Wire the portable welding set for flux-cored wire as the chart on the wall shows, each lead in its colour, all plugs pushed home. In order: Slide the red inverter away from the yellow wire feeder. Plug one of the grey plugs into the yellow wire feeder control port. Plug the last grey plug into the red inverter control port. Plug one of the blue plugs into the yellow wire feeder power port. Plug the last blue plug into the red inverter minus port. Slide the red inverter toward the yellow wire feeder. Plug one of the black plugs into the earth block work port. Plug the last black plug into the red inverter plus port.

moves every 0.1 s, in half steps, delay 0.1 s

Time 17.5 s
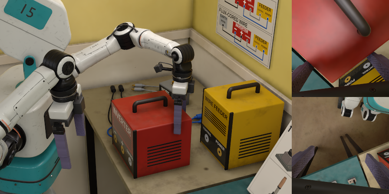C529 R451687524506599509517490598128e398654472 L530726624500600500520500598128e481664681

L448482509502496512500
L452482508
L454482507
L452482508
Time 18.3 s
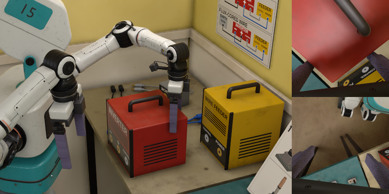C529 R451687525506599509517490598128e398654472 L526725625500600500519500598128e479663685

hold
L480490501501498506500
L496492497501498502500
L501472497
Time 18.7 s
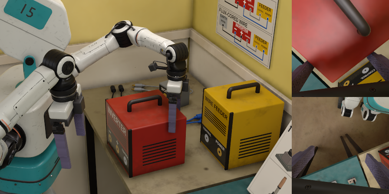C529 R450687525506599509517490598128e398654472 L526725625500600500519500598128e479664685

L504442498
L507408501500496500500
L512398514500490500460e486458478
L507424555501464497460
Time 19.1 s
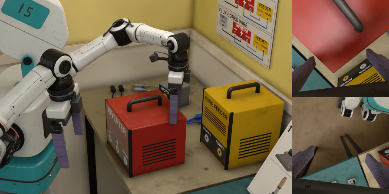C529 R449687525506599509517490598128e398654472 L527710626500600500516500599128e478657680

L501462599503438494460
L495496623503426494500
L494516625503424494460
L493524624503424494460e453518577
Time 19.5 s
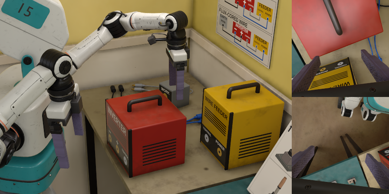C529 R449687525506599509517490598128e398654471 L527703644503600502477499597092e472656692

L491526623502424495460e450520572
L489526624501424493460
L488528622501424493460
L487530620501424493500
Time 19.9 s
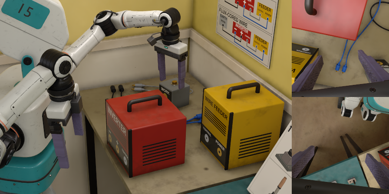C529 R449687525506599509517490598128e398654472 L525710675507600505422502562088e458664712

L485532621501424493500
L483536620501424493500
L479540618502424492460e454544541
L476542617502422492462e454544536
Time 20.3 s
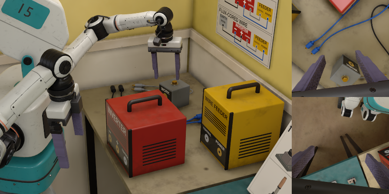C529 R449687525506599509517490598128e398654472 L521718702508599509401507507054e448675723

L473544614502422492500
L468546614503422494500
L463546613504422495500
L457544611504422500500
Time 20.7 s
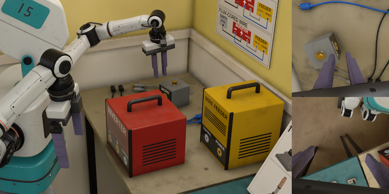C529 R449687525506599509517490598128e398654471 L515726724507599514411512456027e441683728

L450542610506422506500
L441540606507422512500
L436538600504424516500
L440544591500430516500
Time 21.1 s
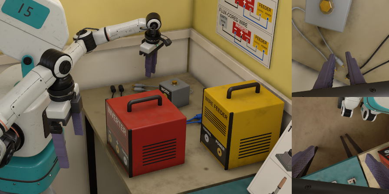C529 R449687525506599509517490598128e398654471 L504736749493598517451511413027e437690730

L448552577499440514500
L468552551500462509500
L486544525500482504500
L498524508
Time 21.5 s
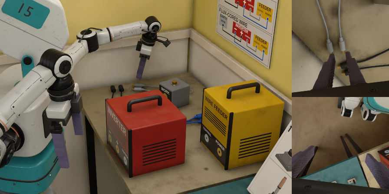C529 R449687525506599509517490598128e398654471 L492749766476597508494507400027e441689729

L501506502
hold
hold
hold
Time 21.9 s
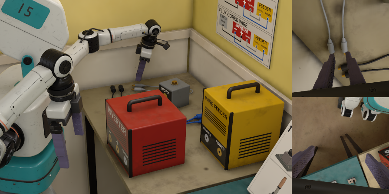C529 R449687525506599509517490598128e398654472 L492751766476597508495507400027e441689729

hold
L504512491499502498500
L506526486499504498500
L505536488500504500500
L502538492
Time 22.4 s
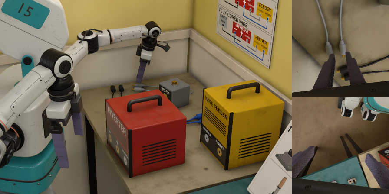C529 R449687525506599509517490598128e398654472 L493753765476597508493507400027e440690729

L503530496
L502520499
L500510500499502498500
hold
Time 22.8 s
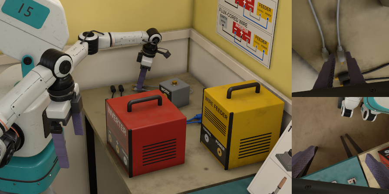C529 R449687525506599509517490598128e398654472 L493760764476597509492507401027e440691729

hold
hold
hold
L500504500
L500508500501498502500
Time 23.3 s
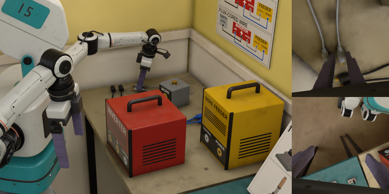C529 R449687525506599509517490598128e398654472 L493760764477597508492507401027e439691729

L498510501
L500508500
L498508501
L500508500
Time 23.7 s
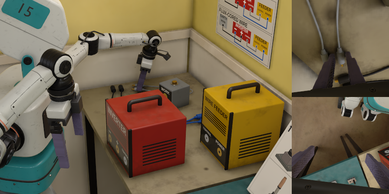C529 R449687525506599509517490598128e398654472 L493762764476597509493507401027e440691729

L500510500
L501510502
L501508502
L500508500
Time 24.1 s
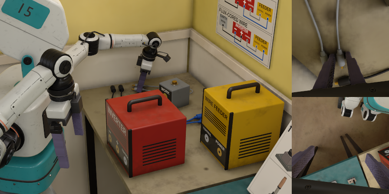C529 R449687525506599509517490598128e398654472 L493764764476597509493507401027e440692729

L500510500e499508503
L500502500
hold
hold
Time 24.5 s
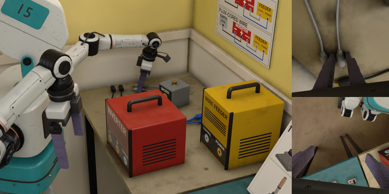C529 R449687525506599509517490598128e398654472 L493765764476597509493507401027e441692729

hold
hold
hold
L496500500
L494500501499500498473
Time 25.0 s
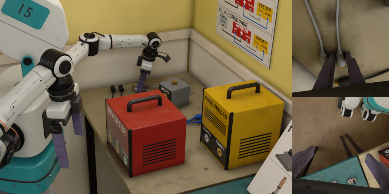C529 R449687525506599509517490598128e398654472 L493765764476597509493507401027e440693729

hold
L498500501
hold
hold
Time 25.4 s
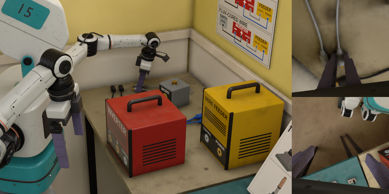C529 R449687525506599509517490598128e398654472 L492765764477597508493507400016e439693729

hold
L499472498
L498444492500504500500
L482434471500528500500
L466436450500552500500
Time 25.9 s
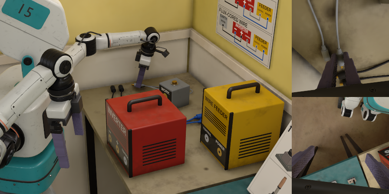C529 R450687525506599509517490598128e398654472 L491755761478597511483507402016e434695731

L461448444500560500500
L461464444498560501500
L464474440496564502500e444514505
L468474431496572502500e441498504
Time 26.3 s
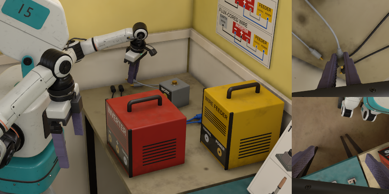C529 R449687525506599509517490598128e398654472 L484746750486597519446508416016e423702733

L477474419496578502500e452488503
L495476414496580500500e471480502
L517480409494580501500e490470503
L539484402494580501500e522470502
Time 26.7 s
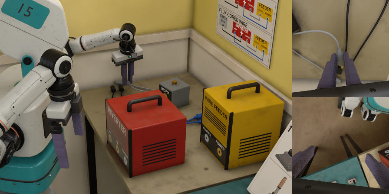C529 R449687525506599509517490598128e398654472 L481740733499597523408508461016e412700733

L558488401495580503500
L574492404496580502500
L584492412496580502500
L589492421498580501500
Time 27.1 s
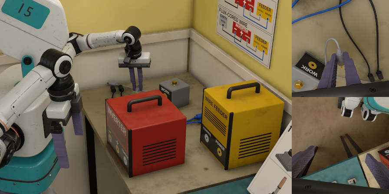C529 R449687525506599509517490598128e398654472 L497737710511598516404506528016e427694732

L596494426500578500500
L600496428501576502500
L599498427503572501500e588484465
L593500419504562498500e581482461
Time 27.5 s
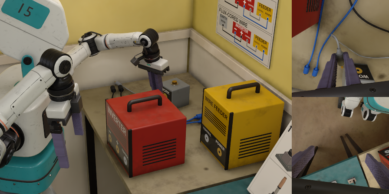C529 R450686525506599509517490598128e398654471 L519737693516598509436503577016e447691726

L583500408504548495500e583482451
L571504399503534496500
L561504393503524496500
L550508390503514496500
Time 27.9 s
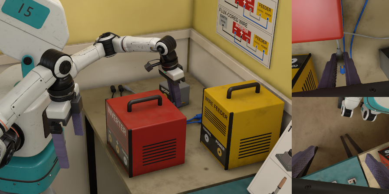C529 R449687525506599509517490598128e398654471 L534737674519598506459502591016e461688717

L542514387503506496500
L540522388503504496500
L538538396503502496500
L531558413503502496500
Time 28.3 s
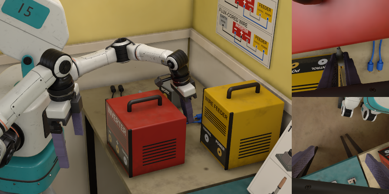C529 R449687525506599509517490598128e398654472 L543741649521597508464500593016e477688701

L522564436
L512554467
L505536488
L501516497
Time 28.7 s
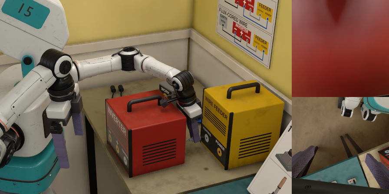C529 R449687525506599509517490598128e398654472 L547754638522597509465500594016e484693689

hold
hold
L501500502
L506498503
L510496506501500497500
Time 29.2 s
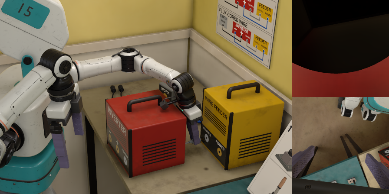C529 R449687525506599509517490598128e398654471 L547755638522597509465500594016e484693689

L511496503
L511498503
L511500503
L511500503
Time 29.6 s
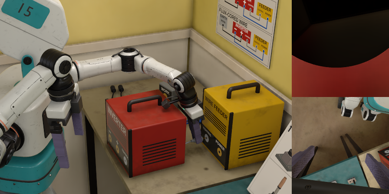C529 R449687525506599509517490598128e398654471 L550754639523597509465500594016e485693689

L511500503
L512500505
L511498508
L514498509
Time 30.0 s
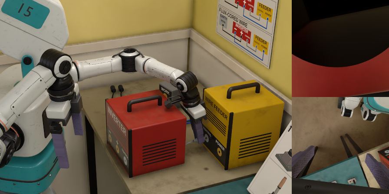C529 R449687525506599509517490598128e398654471 L552754639523597508465500594016e485693688

L516498509
L516498509
L519498510
L522500511
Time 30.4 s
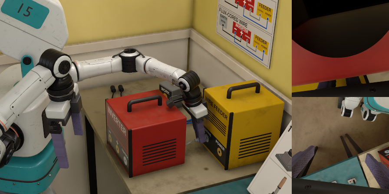C529 R449686525506599509517490598128e398654471 L553754639522597508465500594016e485693687

L524500512
L522500511
hold
L503502501500500500500
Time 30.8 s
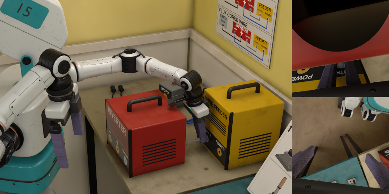C529 R449686525507599509517490598128e398654471 L554754640521597508465500594016e486693686

L504502503501500497500
hold
hold
hold
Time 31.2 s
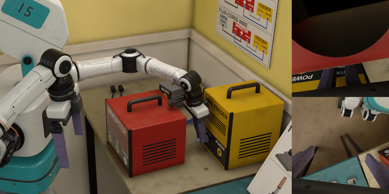C529 R449687525506599509517490598128e398654472 L554754640522597508465500594016e486693687

hold
L500502500500500500500
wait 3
L500502500500500500513
hold
hold
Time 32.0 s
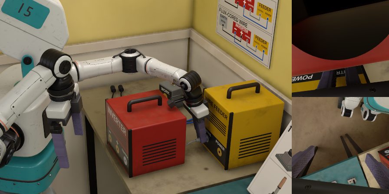C529 R449687525506599509517490598128e398654472 L554754640522597509465500594030e486693687

L500500500
L500496500
L495478498501498497500
L484454500500500496500
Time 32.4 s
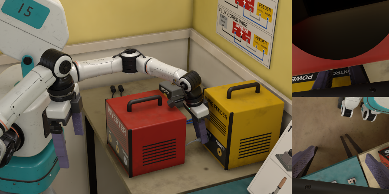C529 R450687525506599509517490598128e398654471 L554753640523597509465499594029e486692687

L467436515493506499500
L454432538482514505497
L450450568475516504500
L452472593472512506500
